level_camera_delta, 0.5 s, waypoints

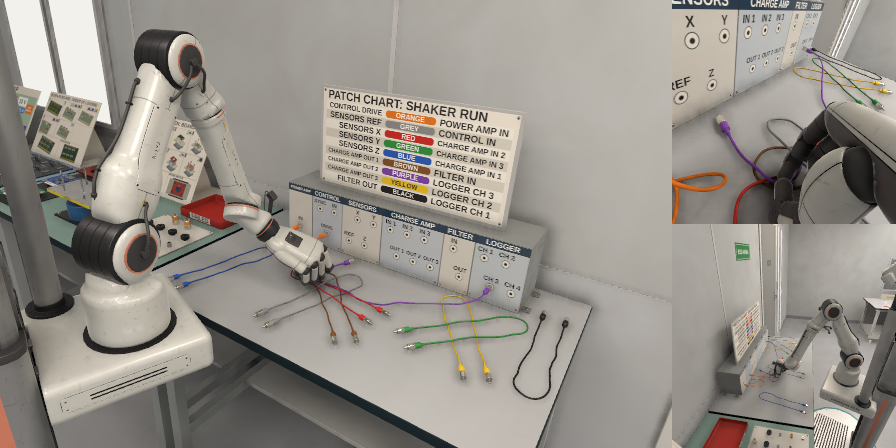R -42 699 1182, 18 93 32, 93 -5 -37, 0, tips 24 58 156, 26 74 158, 9 64 89, -15 61 79, -31 60 72. Base. Camera 705, 1 41 91, 100 -3 0

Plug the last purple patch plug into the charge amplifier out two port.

R501500500500500500501t501504495i501496494m500500503r500497504l502497504 B500500500
